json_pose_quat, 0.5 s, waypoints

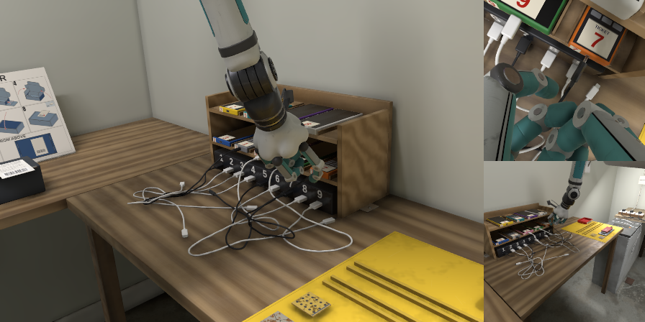R 680 -68 104, 47 19 -86, -20 -93 -32, 33, tips 0 -23 141, -21 7 90, 21 30 146, 14 2 115, 10 -8 115. Base. Camera 165 -793 459, 45 83 -34, 86 -50 -7
{"arm": {"position": [0.680, -0.068, 0.104], "rotation": [0.134, -0.955, 0.135, -0.229], "gripper": 0.033, "thumb": [0.000, -0.023, 0.141], "index": [-0.021, 0.007, 0.090], "middle": [0.021, 0.030, 0.146], "ring": [0.014, 0.002, 0.115], "little": [0.010, -0.008, 0.115]}, "base": [0.000, 0.000, 0.000]}

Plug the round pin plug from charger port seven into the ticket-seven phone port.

{"arm": {"position": [0.680, -0.068, 0.106], "rotation": [0.131, -0.955, 0.137, -0.229], "gripper": 0.037, "thumb": [0.000, -0.027, 0.146], "index": [-0.020, 0.006, 0.093], "middle": [0.021, 0.029, 0.146], "ring": [0.011, -0.012, 0.100], "little": [0.016, 0.005, 0.100]}}
